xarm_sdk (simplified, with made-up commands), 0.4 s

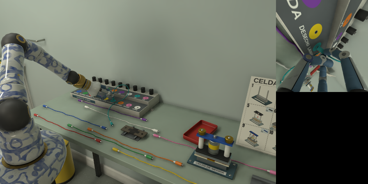R 629 53 64, 62 -49 -61, 46 -39 80, 14, tips 0 21 117, 9 8 144, -8 9 144. Base. Camera -261 -752 626, 75 52 -41, 55 -83 -5
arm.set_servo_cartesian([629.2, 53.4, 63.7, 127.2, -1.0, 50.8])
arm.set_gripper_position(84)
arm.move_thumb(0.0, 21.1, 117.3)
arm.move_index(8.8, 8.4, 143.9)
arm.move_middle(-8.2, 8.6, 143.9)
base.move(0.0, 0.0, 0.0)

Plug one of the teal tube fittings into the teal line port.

arm.set_servo_cartesian([629.6, 53.6, 55.3, 128.1, -0.8, 50.9])
arm.set_gripper_position(58)
arm.move_thumb(0.0, 21.0, 117.3)
arm.move_index(-7.6, -3.3, 132.3)
arm.move_middle(8.0, -4.5, 132.1)
base.move(-0.1, 0.1, 0.0)
